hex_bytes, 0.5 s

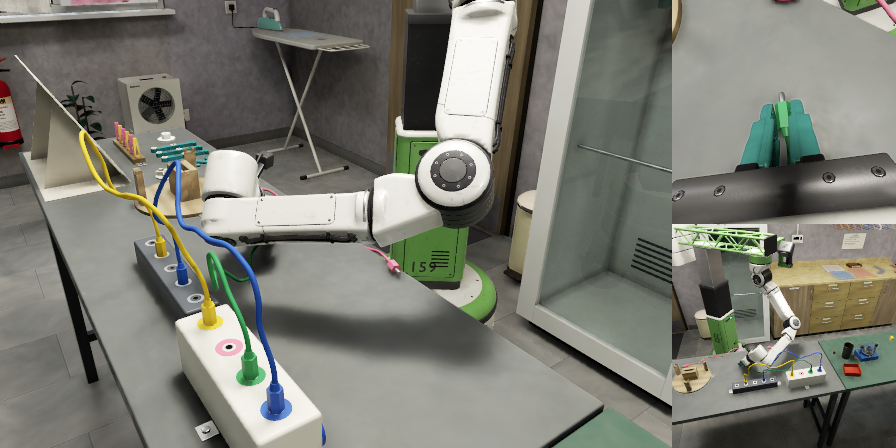R -137 454 914, 10 73 67, 99 2 -17, 15. Base. Camera 1300, 0 43 90, 100 0 0

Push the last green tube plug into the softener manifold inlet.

8018094C27EB460A60FEB800800800
